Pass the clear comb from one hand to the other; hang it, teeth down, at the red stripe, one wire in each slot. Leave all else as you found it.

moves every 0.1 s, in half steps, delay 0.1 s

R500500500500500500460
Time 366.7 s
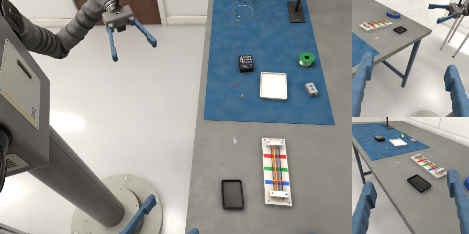C555 R482659297567525570574475437124e358666242 L450650425541530414411493455124e355678477

R508496504495496494460 L508502494503500500500
R519490510486492483460 L523508483507502502487
R535482517475486471460 L539514469515504503500
R546476524466480460468 L556520458524506506486
R557472530455476449500 L571526448531510508500
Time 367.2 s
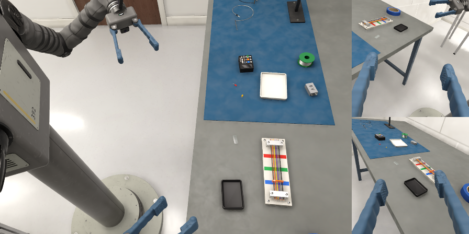C555 R486657300566524571574459446084e365668241 L456652421539537415410495456098e362676479

R564470535444472440500e607522488 L583530440536510509487e631458528
R566470538438470432500e613520491 L589534435542512509500e649450518
R565472537435468429500e611514495 L592534432545512509486e657444503
R561478535433470431500e603506494 L594536431546512511500
R557482533433470431500e595502498 L595536430546512511487
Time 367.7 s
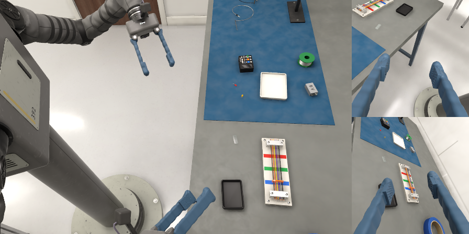C555 R498652306562526574555418483060e383671239 L471658409529559425407499463071e385669483

R554486530431472430500e587498500 L595536430546512511500
R550490525431472430500e579496501 L595536430545512509486
R548494522431472430500e572494502 L594538431546512508500
R545498519430472433500e566492504 L592538432546512508487
R544500515430470433500e561492504 L592540432547512510500
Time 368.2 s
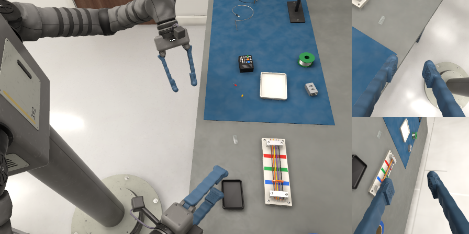C555 R509650312561532573507407535060e401671238 L491666395517582445404502473040e417654475

R543502514429470434500e556492505 L595540433546512511486
R542504509428470433500 L594542431545512509500e613400383
R542506506425470433500 L592544432546514508500e602396369
R541508502425470433500 L589546435546514508500
R540508500424470436500 L588550436545512509500e574406327
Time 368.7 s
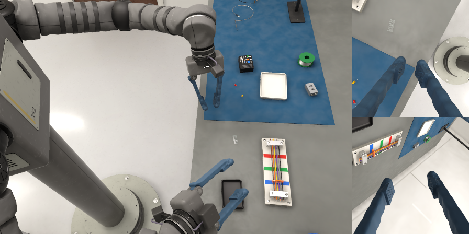C555 R518650314563540567458445572060e413669239 L510675381506596473402501483019e442635454

R536510499427470439500 L580550443541510508500e553420319
R534510497428470440500 L568550453535510504500
R535510494428468440500 L550546466527508501500
R535510494426468440500e521492503 L533542474518506500500
R533510493423466440500e520492502 L518532485
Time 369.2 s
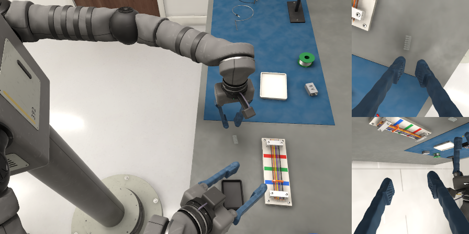C555 R526652314567545559431510572060e420667240 L524685371500600497400499490019e452619418

R532510491423466440500e517494501 L508520491
R529510491422464442500e513490497
R529510491422464442500
R528508492422464442500
R526508494422462442500
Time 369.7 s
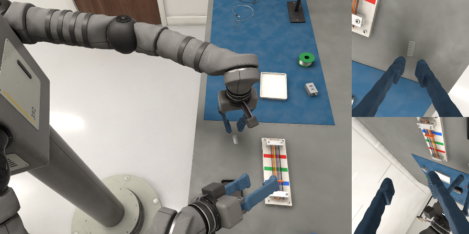C555 R533655312573546551437573525060e423664239 L525688370500600500400500491019e452619408

R525508495424462444500e502484487
R521508498425460445500e502484487
R520508499427460444500
R517506499425458443500
R514506501425456443500
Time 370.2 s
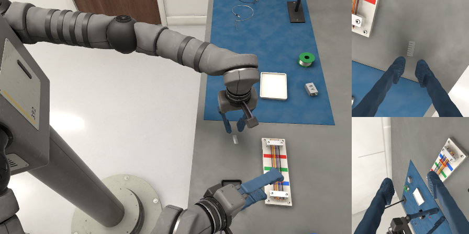C555 R537656312576543548467590471060e424661237 L525688370500600500400500491019e452619408

R511504501425456443500
R507504502432458447500e497460471
R504504502440460451500
R503502500451466458500
R503500500462472467500
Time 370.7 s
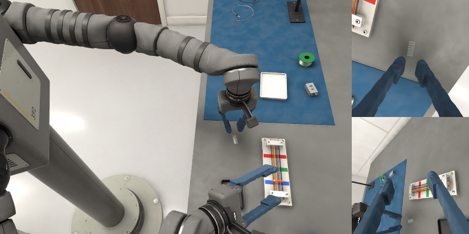C555 R539657312577538551518565426060e424651229 L525688370500600500400500491019e452619408

R500498500475482477500
R500498500487490488500
hold
hold
hold
